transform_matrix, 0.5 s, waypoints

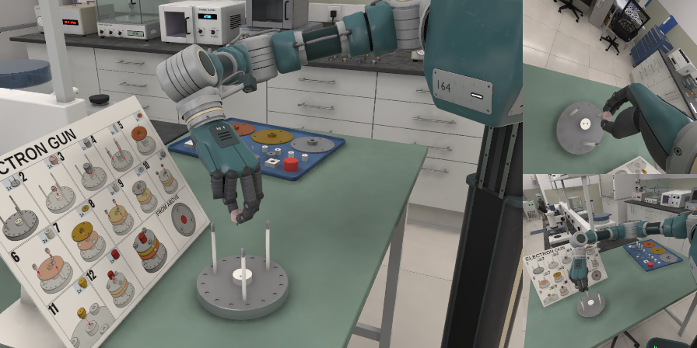R 537 7 157, 0 0 -100, -20 98 0, 15, tips 15 32 125, 24 61 125, 7 62 126, -10 43 56, -22 42 51. Base. Camera 805 635 523, -40 -82 -41, -90 44 -1
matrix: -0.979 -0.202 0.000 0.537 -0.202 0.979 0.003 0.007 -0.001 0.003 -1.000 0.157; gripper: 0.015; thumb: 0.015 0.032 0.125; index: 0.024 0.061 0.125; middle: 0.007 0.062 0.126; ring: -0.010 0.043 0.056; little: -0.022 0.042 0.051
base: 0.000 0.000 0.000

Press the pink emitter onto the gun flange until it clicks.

matrix: -0.979 -0.203 -0.001 0.538 -0.203 0.979 0.006 0.012 0.000 0.006 -1.000 0.147; gripper: 0.000; thumb: 0.016 0.050 0.119; index: 0.023 0.052 0.122; middle: 0.006 0.052 0.122; ring: -0.011 0.043 0.056; little: -0.021 0.041 0.051
